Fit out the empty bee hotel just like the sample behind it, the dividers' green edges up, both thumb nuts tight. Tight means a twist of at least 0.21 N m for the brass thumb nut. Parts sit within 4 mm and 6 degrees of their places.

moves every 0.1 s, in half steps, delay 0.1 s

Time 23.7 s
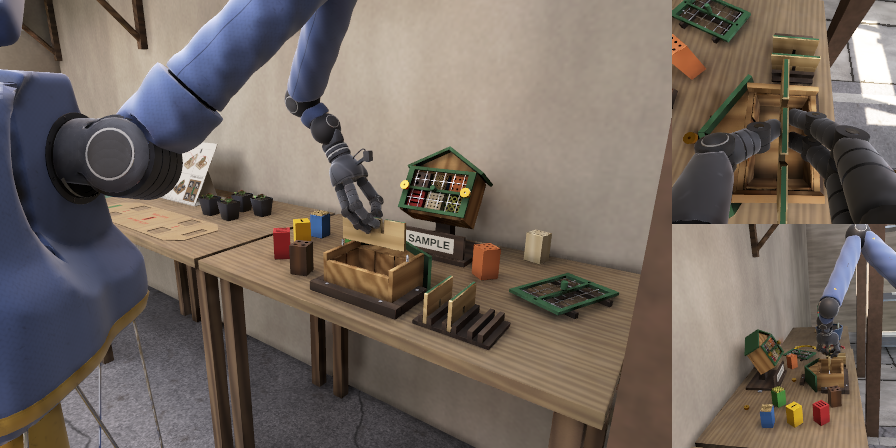C516 R522575508543582462436497423003t500487676i515512678m485512678e508428468

hold
hold
hold
R500506500500502502500
R502514500
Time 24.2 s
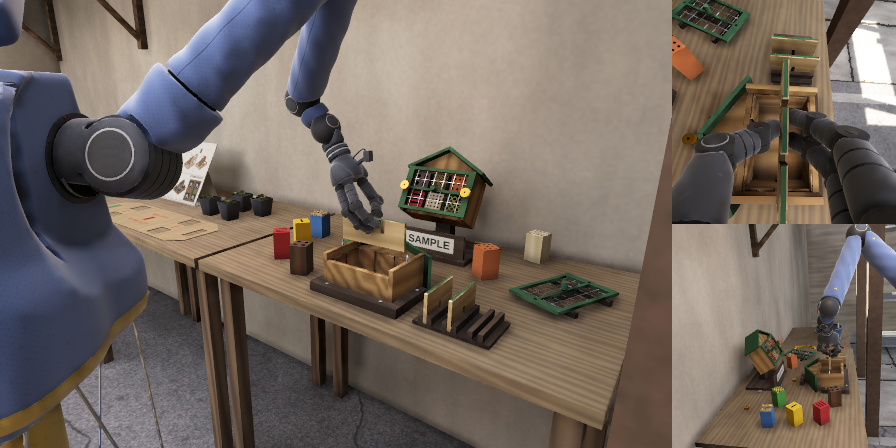C516 R522575508543582462436497423003t500487676i515512678m485512678e509429467

R502518498
R498516498500500500500
R496508499
hold
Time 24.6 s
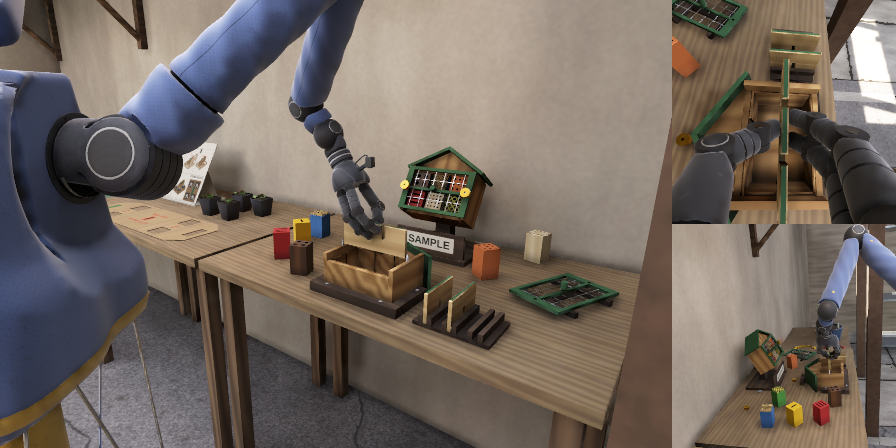C516 R523579508541582461436496424003t500487676i515512678m485512678e511431469

hold
hold
R499502496500500502500
R499510496
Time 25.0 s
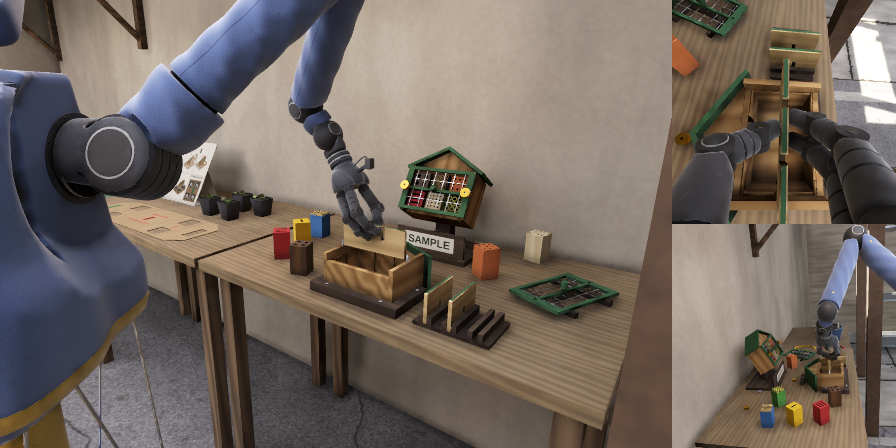C516 R522579508542582461436496424003t500487676i515512678m485512678e511431469

R498516498
R496518499
R496518499
R498520498
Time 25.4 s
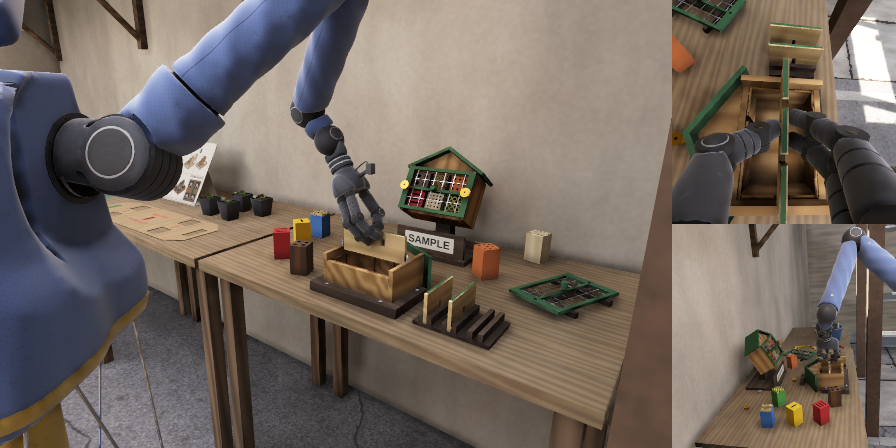C516 R523583508541582461436495424003t500487676i515512678m485512678e513433471

R498524498
R498528498
R496534497
R496542497
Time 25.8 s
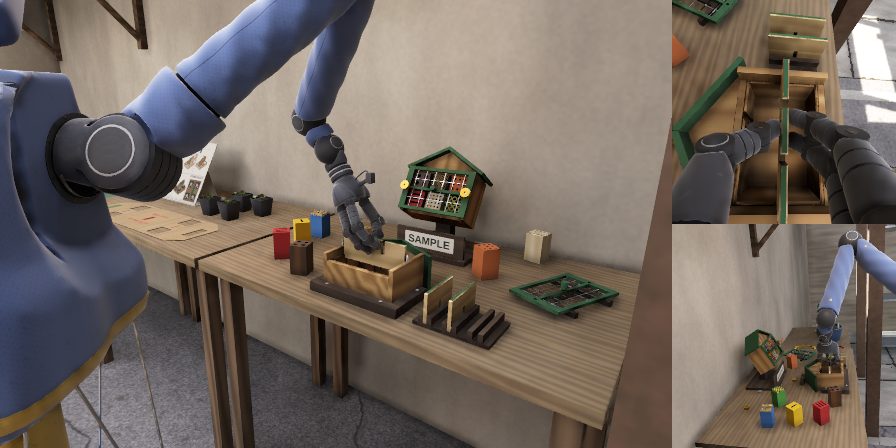C516 R523589508541582461436495424003t500487676i515512678m485512678e515437475

R498546498
R498544498
R496534497
R498522498
